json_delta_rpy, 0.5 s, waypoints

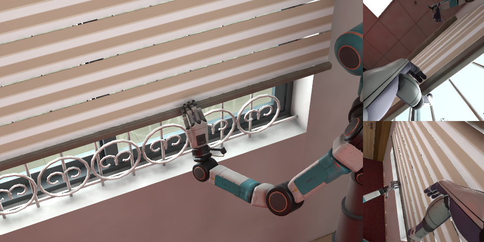R 279 -69 1775, 0 0 -100, 100 0 0, 93, tips 15 -10 122, 21 103 119, 4 105 123, -13 105 119, -28 101 98. L 614 67 1301, 67 -66 35, 25 -25 -94, 41, tips 15 -19 122, 21 -76 123, 4 -75 123, -12 -75 120, -28 -79 107. Camera -16 1548 2674, 31 -68 -66, -92 -38 -4

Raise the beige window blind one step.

{"right": {"position": {"x": -4.5, "y": 5.1, "z": 0.1}}, "left": {"position": {"x": 2.7, "y": -2.4, "z": 0.8}, "rotation": {"roll": -0.3, "pitch": 0.0, "yaw": 0.0}, "grip": 0.38, "thumb": {"thumb_x": 0.1, "thumb_y": 4.9, "thumb_z": 0.1}, "index": {"index_x": 0.0, "index_y": 12.7, "index_z": 0.0}, "middle": {"middle_x": 0.0, "middle_y": 12.1, "middle_z": 0.1}, "ring": {"ring_x": 0.0, "ring_y": 11.2, "ring_z": 0.0}, "little": {"little_x": -0.1, "little_y": 11.0, "little_z": 0.7}}}
